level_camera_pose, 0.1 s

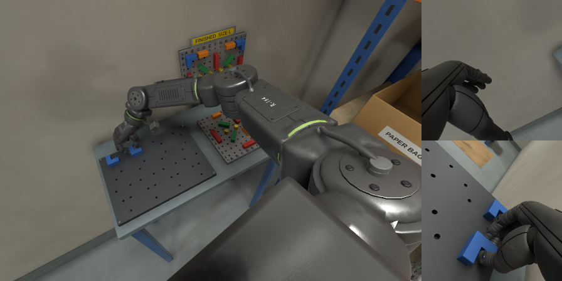R -270 571 393, 0 100 0, -86 0 -51, 10, tips 13 28 104, 20 51 105, 5 51 105, -8 34 54, -18 33 49. L -425 272 106, 0 100 0, 62 0 -78, 81, tips 13 10 103, 18 -89 104, 3 -90 105, -11 -90 102, -24 -88 86. Base. Head -38 53. Camera 1480, 0 80 60, 100 0 0
R432643348500600500414500449010t500500500i500500500m500500500r500500500l500500500 L394568277500600500562500422081t500500500i500500500m500500500r500500500l500500500 B500500500 E500500

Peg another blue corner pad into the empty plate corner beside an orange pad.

R433642348500600500414500449000t501515495i498491497m500491497r500500499l501500498
